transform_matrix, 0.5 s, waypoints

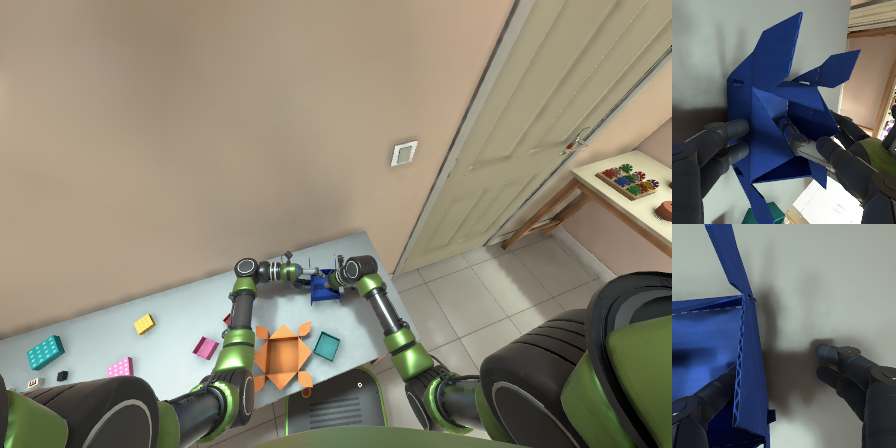R 447 -72 24, 16 -12 -98, -2 -99 11, 59, tips 0 -39 146, 12 37 146, -12 38 147. L 461 31 77, 0 -70 -71, 0 -71 70, 62, tips 0 39 145, 12 -40 147, -12 -40 146. Base. Camera 103 -7 903, 59 -6 -81, -11 -99 0
right matrix: 0.986 -0.024 0.162 0.447 -0.005 -0.993 -0.117 -0.072 0.164 0.114 -0.980 0.024; gripper: 0.059; thumb: 0.000 -0.039 0.146; index: 0.012 0.037 0.146; middle: -0.012 0.038 0.147
left matrix: 1.000 0.000 -0.001 0.461 -0.001 -0.713 -0.701 0.031 -0.001 0.701 -0.713 0.077; gripper: 0.062; thumb: 0.000 0.039 0.145; index: 0.012 -0.040 0.147; middle: -0.012 -0.040 0.146
base: 0.000 0.000 0.000

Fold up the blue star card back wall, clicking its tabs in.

right matrix: 0.988 -0.025 0.155 0.446 -0.003 -0.991 -0.137 -0.074 0.157 0.135 -0.978 0.017; gripper: 0.068; thumb: 0.000 -0.048 0.147; index: 0.012 0.038 0.146
left matrix: 1.000 0.000 -0.002 0.462 -0.001 -0.719 -0.695 0.048 -0.002 0.695 -0.719 0.076; gripper: 0.057; index: 0.012 -0.035 0.146; middle: -0.012 -0.036 0.146
